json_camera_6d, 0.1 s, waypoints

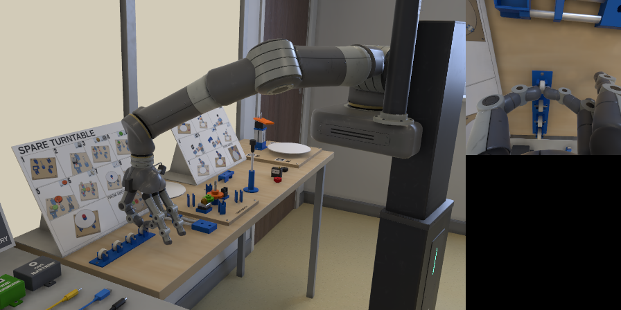R -243 194 1231, -3 96 26, 88 15 -44, 3, tips 0 -16 158, 30 102 173, 0 10 160, -30 100 174. Base. Camera 1356, 3 -96 -27
{"arm": {"position": [-0.243, 0.194, 1.231], "rotation": [0.466, -0.221, 0.857, 0.884, 0.149, -0.442], "gripper": 0.003, "thumb": [0.000, -0.016, 0.158], "index": [0.030, 0.102, 0.173], "middle": [0.000, 0.010, 0.160], "ring": [-0.030, 0.100, 0.174]}, "base": [0.000, 0.000, 0.000]}

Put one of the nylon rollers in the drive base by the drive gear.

{"arm": {"position": [-0.240, 0.166, 1.226], "rotation": [0.460, -0.220, 0.860, 0.887, 0.150, -0.437], "gripper": 0.000, "thumb": [0.000, -0.012, 0.156], "index": [0.030, 0.098, 0.175], "middle": [0.000, 0.003, 0.156], "ring": [-0.030, 0.097, 0.176]}, "base": [0.000, 0.000, 0.001]}
